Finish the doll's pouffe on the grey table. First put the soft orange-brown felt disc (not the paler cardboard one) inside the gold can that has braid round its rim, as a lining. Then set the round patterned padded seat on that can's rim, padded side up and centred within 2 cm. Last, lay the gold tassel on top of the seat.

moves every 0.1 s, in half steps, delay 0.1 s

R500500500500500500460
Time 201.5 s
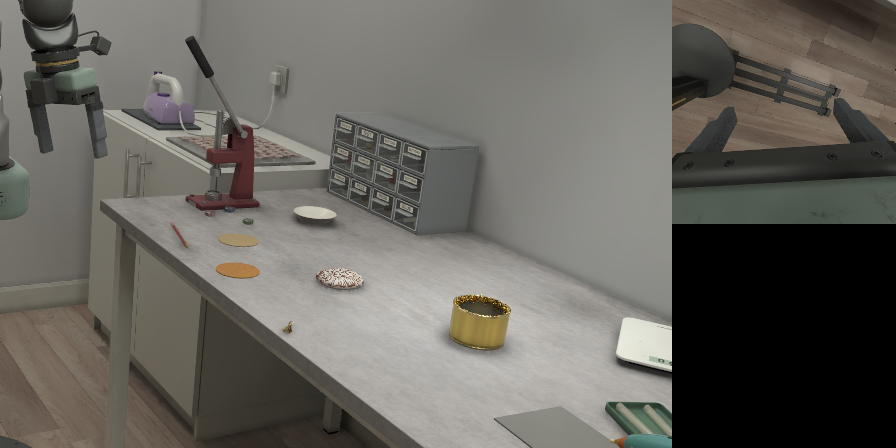C515 R407580598520598505584486447110e349475656

R512510518502506500460
R532526544504514499460
R549538563505520497464
R556546574505522497500
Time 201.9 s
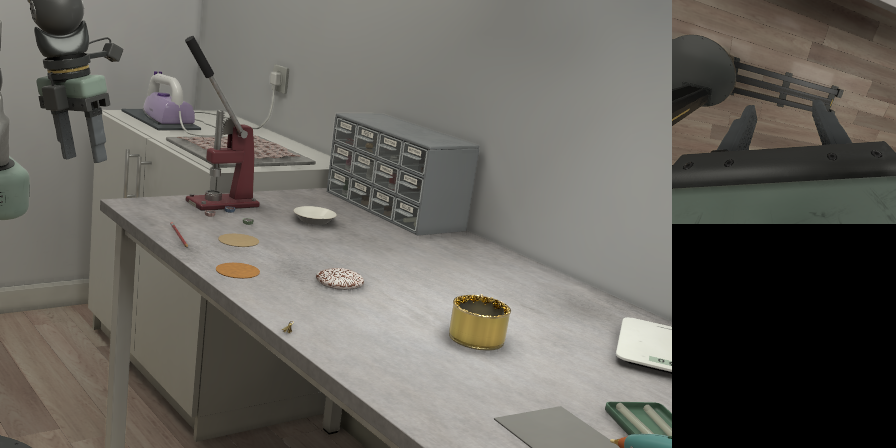C515 R412584604521598506580486441049e350475657

R558550577506522499500
R559552579506522499500
R558554577505522497500
R558554577505522497500
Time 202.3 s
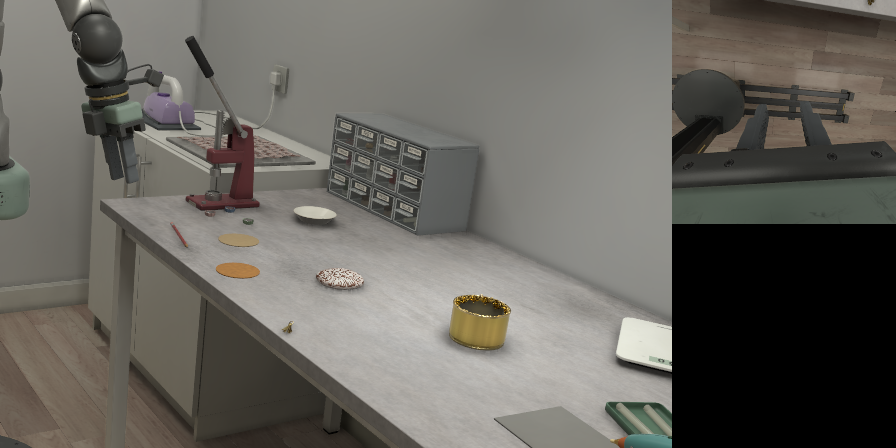C515 R425596621523597506568488428036e357476656

R558554575507522496500
R556554578507520496500
R556554578505520497500
R558554577505522497500
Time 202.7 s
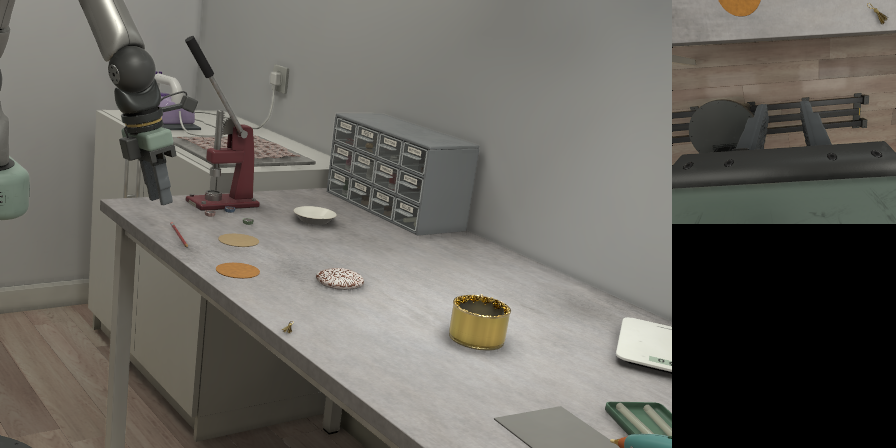C515 R437608639526596507555491417036e368479655

R560554575505522497500
R558554575505522497500
R558554575505522497500
R558552577507522496500
